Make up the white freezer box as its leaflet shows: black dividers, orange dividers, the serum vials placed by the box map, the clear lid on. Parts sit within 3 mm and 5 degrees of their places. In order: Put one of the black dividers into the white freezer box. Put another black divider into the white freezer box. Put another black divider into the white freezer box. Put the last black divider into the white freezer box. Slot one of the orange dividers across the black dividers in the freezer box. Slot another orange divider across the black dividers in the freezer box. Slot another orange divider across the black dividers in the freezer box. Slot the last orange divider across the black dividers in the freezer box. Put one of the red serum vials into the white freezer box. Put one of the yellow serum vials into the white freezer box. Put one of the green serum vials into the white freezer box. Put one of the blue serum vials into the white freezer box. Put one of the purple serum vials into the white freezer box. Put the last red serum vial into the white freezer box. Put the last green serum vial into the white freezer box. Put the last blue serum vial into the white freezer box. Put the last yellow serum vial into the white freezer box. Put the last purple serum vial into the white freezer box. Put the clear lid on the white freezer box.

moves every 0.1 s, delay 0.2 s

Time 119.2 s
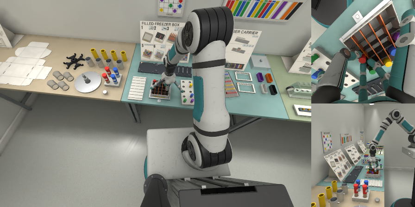C564 R518696384500600497511503599025t500480646i612464630m512516647r488516647l388463630e531551325

R539490469
R542496465501500500500
R542499465501500500500
R541501467
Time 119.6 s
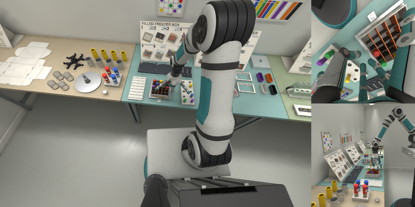C564 R531691374499600498511502599027t500479646i612464629m512517647r487517647l388463629e538543317

R535504472501500499500
R527508478
R515510486
R506510494
